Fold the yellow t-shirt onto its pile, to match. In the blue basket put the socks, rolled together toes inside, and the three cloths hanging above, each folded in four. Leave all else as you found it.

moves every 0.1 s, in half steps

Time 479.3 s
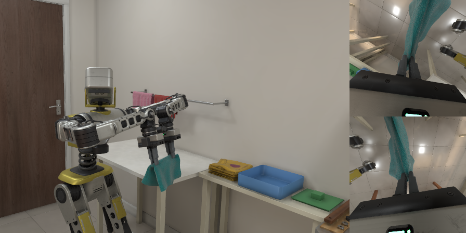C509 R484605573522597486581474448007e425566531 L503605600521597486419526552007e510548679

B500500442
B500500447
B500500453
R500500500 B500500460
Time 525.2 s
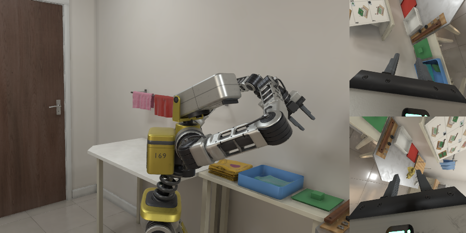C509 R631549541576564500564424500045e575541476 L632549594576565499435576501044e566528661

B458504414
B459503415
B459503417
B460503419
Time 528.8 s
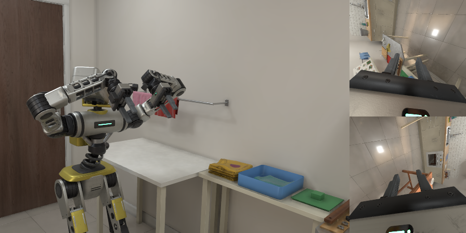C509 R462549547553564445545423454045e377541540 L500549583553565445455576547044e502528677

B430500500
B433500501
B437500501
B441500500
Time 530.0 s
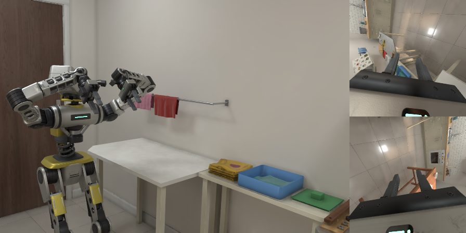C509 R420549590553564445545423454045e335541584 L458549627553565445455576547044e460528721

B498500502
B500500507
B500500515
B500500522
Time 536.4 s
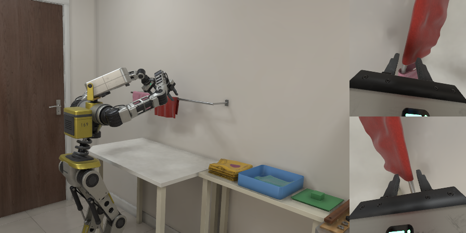C509 R502555809549572549551431551045e480546717 L466555846549572549448569450044e370535822

R509516509 L511514509
R507512509 L508510507
R508508507 L506510506
R504506504 L504508506
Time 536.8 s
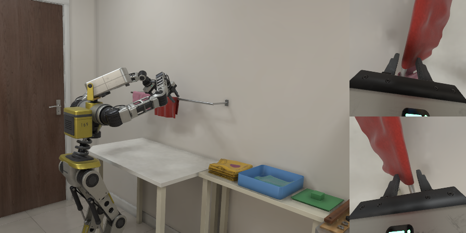C509 R504558811549572549551430550045e480547718 L468558848549572549448569450044e371536823

R502502502
hold
R500500500
hold
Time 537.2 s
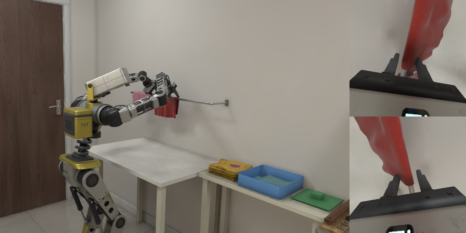C509 R505558811549572549551430550045e480548718 L468558848549572549448569450044e371537823

hold
hold
hold
L500498500
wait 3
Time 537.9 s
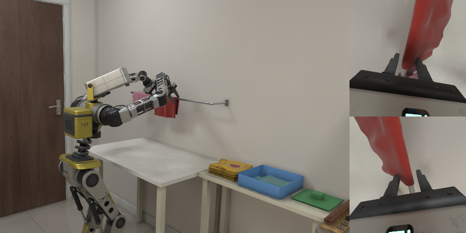C509 R505558811549572549551430550045e480548718 L468558848549572549449569450044e371537823

R500500500500500500497 L500500500500500500497
hold
R500500500500500500497 L500500500500500500497
hold
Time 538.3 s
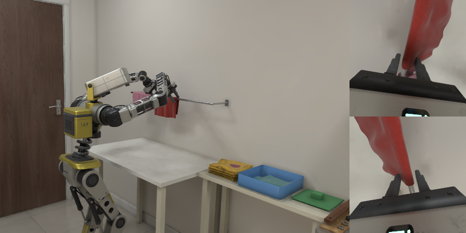C509 R505558811549572549551430550039e480548718 L468558848549572549449569450038e371537823

R500500500500500500497 L500500500500500500497
hold
R500500500500500500497 L500500500500500500497
hold
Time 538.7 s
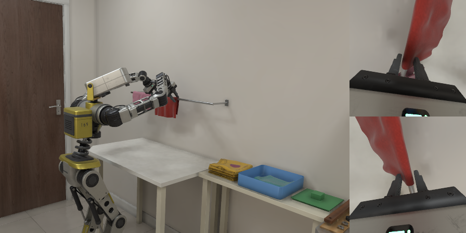C509 R505558811549572549551430550033e480548718 L468558848549572549449569450032e371537823

R500500500500500500497 L500500500500500500497
hold
R500500500500500500497 L500502500500500500497
hold
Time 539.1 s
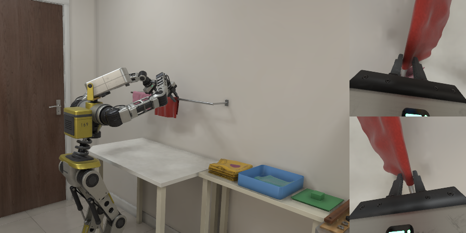C509 R505558811549572549551430550027e480548718 L468558848549572549449569450026e371537823

R500500502500500500497 L500500500500500500497
hold
L500500500
hold
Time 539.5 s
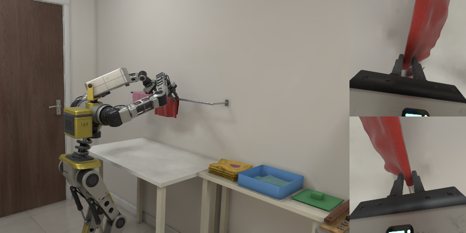C509 R505558812549572549551430550024e480548719 L468558848549572549449569450023e371537823

hold
hold
hold
hold
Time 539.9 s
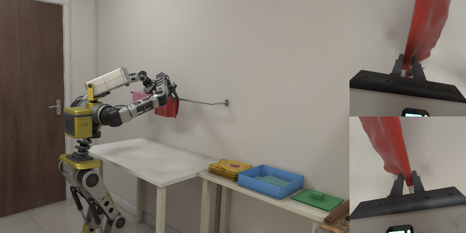C509 R505558812549572549551430550024e480548719 L468558848549572549449569450023e371537823

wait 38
R500500500500500500497 L500500500500500500497
R500500500500500500496 L500500500500500500496
hold
R500502498500500500497 L498502498500500500497
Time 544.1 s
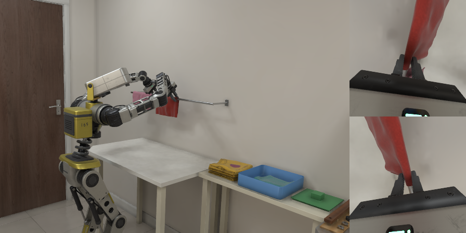C509 R505558812549572549551430550020e480548719 L468558848550572549449570450020e371537823

hold
hold
R498502498
R498500498 L496502496
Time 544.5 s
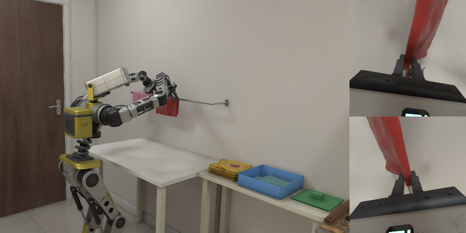C509 R505558812550571549551430550019e480548718 L468558848550571549449570450019e371537823

R496498496 L496500496498500502500
R494496494 L494498494
R494494494 L492496493
R492494493 L492496493
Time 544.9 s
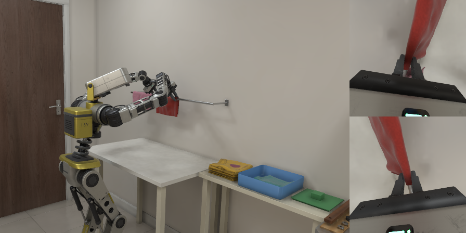C509 R505557811550572549551430550019e480547718 L468557848550572549449570450018e371536823

R492494493 L494498494
R492496495 L494498494
R492496495 L494496494
R494496496 L494498494500500502497
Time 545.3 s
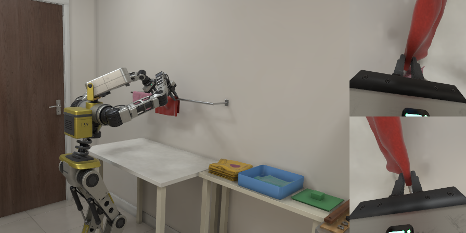C509 R504556811550571549551430550018e480547718 L467556847550571549449570450017e370536823

R494498496 L496500496
R496498496498500502497 L496500496498500500497
R496500498498500502496
R498500498500500500500 L498500500500500500497
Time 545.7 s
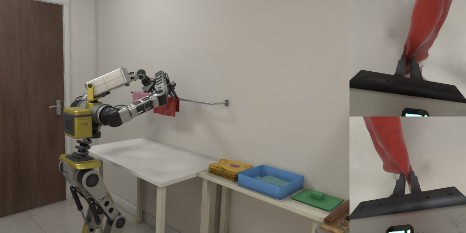C509 R503555810549572549551430551014e480546717 L466555846550572549449570450013e369535823

R498500498500500500497 L500498500
L500498498
R500500500500500500497 L498498498
R498498500 L498496498
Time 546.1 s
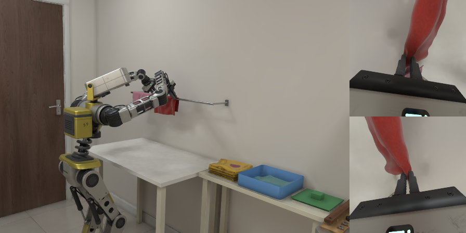C509 R502555809550572549551430550008e480546717 L466555846550572549449570450012e369535823

R500500500500502500497
L500498498
R500498498 L498498498
R498498498 L498496498
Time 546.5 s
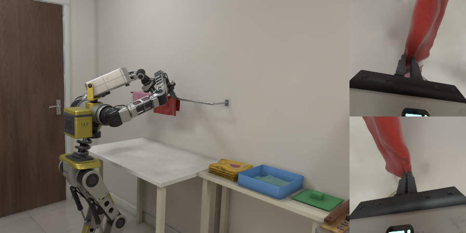C509 R502555809550572549551430550003e480546717 L466555846550572549449570450012e369535823

R498498498e498492496 L498496500
R498498498 L498496498
R498496498
R496496498 L498496498
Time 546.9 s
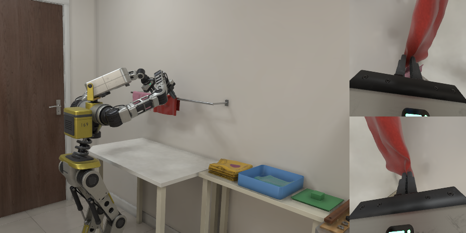C509 R502554808550572549551430550003e480545716 L465554845550572549449570450012e369535822

R498496498 L498498498
hold
hold
hold
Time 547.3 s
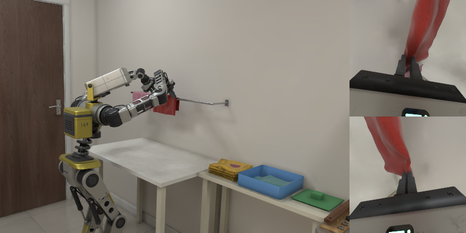C509 R501554808550572549551430550003e480545716 L465553845550572549449570450012e369535822

hold
hold
hold
hold
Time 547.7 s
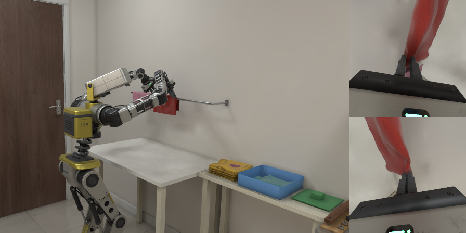C509 R501554808550572549551430550003e480545716 L465553845550572549449570450012e369535822

hold
hold
hold
hold
L500500500500500500494
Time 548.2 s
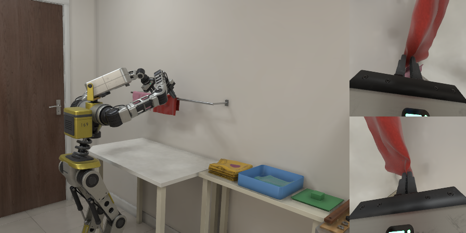C509 R501554808550572549551430550003e480545716 L465553845550572549449570450012e369535822

L500500500500500500494
L498500500500500500495
R498498500 L498498500500500500495
R498498498 L498496498
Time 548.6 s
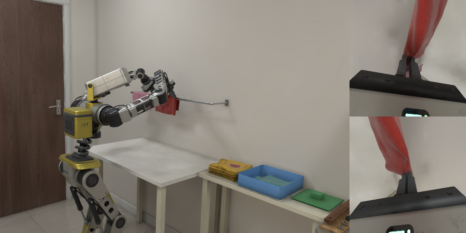C509 R501554808550572549551430550003e480545716 L465553845550572549449570450008e368535823

R496496498 L498496498
hold
hold
hold
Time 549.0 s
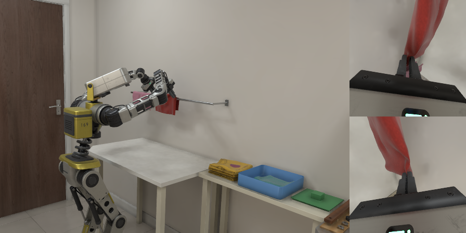C509 R501553808550572549551430550002e480544716 L465553845550572549449570450008e368534822

hold
hold
hold
hold
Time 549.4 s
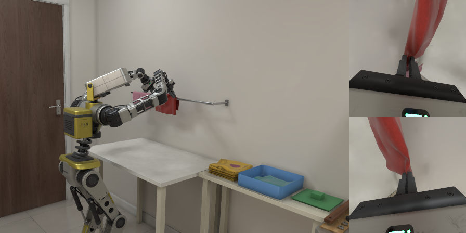C509 R501553808550572549551430550002e480544716 L465553845550572549449570450008e368534822

hold
hold
hold
R494484494500498502500 L492484493
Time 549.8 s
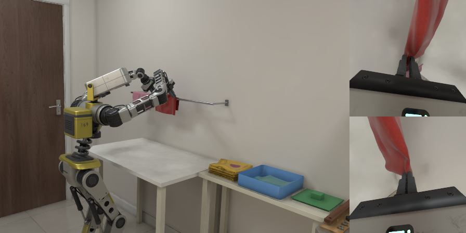C509 R501553808550572549551430550002e480544716 L465553845550572549449570450008e368534822

R487468485498498502500 L485468487498500502500e493478489
R478450474 L476450476
R470442468498500502500 L468442470498498502500
R467440463 L462440467498498502500
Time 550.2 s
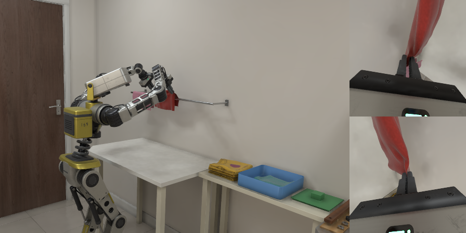C509 R497544803549573548552431551002e479540714 L460544840549573548448569449008e366529820

R463442461498500502500 L460442465498500504500
R459446457498500502500 L457448461
R457456455498500502500 L453456456498500502500
R452476450498498502500 L447476452498496502500e463478491
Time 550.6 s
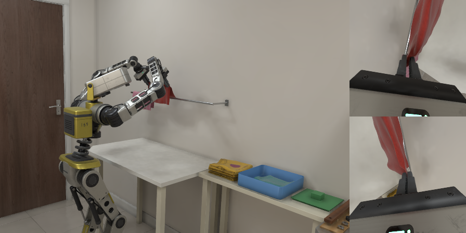C509 R488533794548574548552433552002e476534711 L451532832548574547447567448008e361524817

R448500448498494502500e511494459 L446498448500494502500e458482495
R457520453500492502500 L448516450500494502500e460492501
R468536466498490502500 L453528454498492500500e466498505
R485552485498488502500 L464540465498490502500
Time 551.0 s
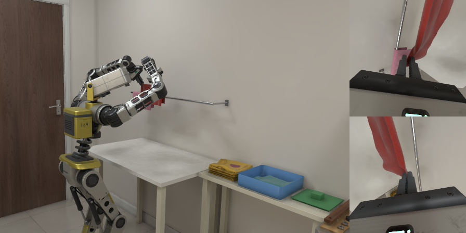C509 R479535784544575550550433555002e480535703 L440535821545574549450567445008e353522817

R496562500498486502500 L474550476498488502500
R502572504498486502500 L481562481498486502500
R504580506498486502500 L483572483498486502500
R504586506498486502500 L485580483498486504500
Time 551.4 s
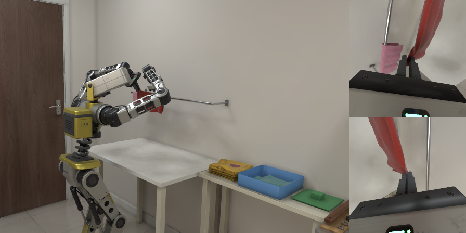C509 R479550785539575553545434561002e486544699 L435547816540575553455566440008e351524819

R506588506498486502500 L489586485498486502500e507510509
R506586506498486502500 L493588487498488502500e512510507
R504582506498486502500 L495586492496488502500e516512507
R503578508496486502500 L498582496496486502500
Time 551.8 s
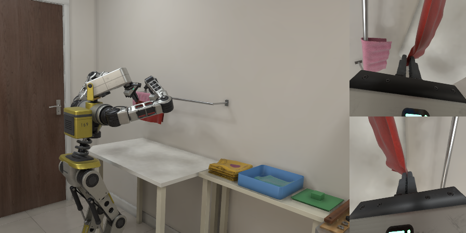C509 R480569786532577556539436566002e490554695 L433566814533576555460564435008e353526821

R507576511496488502500 L500578496498486502500
R509574513498488502500 L500576498498488502500
R509574515498488502500e507532490 L500576498496488502500
R507574517498488500500 L500576498496488502500
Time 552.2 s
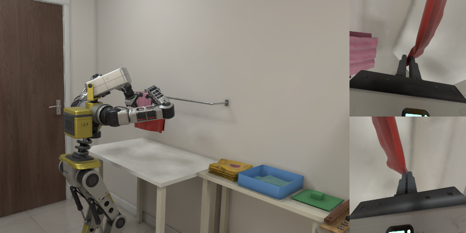C509 R481585789526578556533438571002e492563694 L433583813527578556466563430009e359530823

R509572519498488500500 L500576498498488502500
R511574519498488502500 L500578498498486502500e536520503
R512572521498488502500 L502578498496486502500
R512572523496488502500 L502576498496488500500
